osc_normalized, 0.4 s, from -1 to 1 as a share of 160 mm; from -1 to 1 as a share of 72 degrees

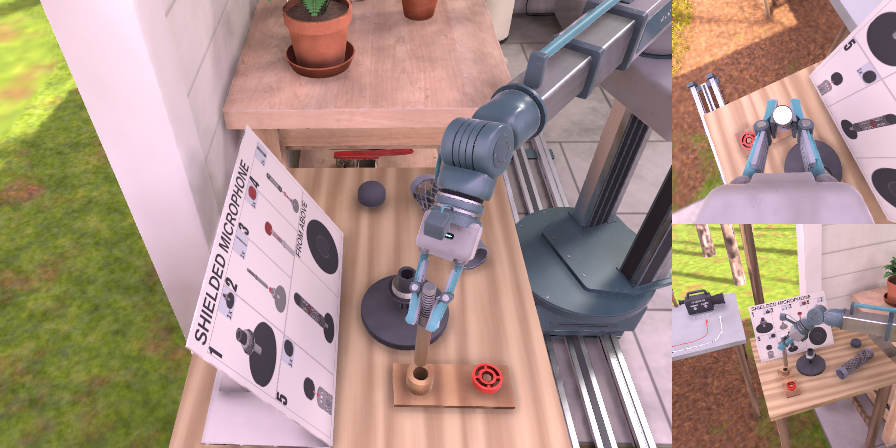R 767 481 190, 49 52 -71, 73 -68 0, 15. Camera 974 859 794, -17 -68 -71, -96 29 -4

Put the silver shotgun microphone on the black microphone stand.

[-0.093, -0.424, 0.290, -0.002, 0.006, -0.044, 1.00]
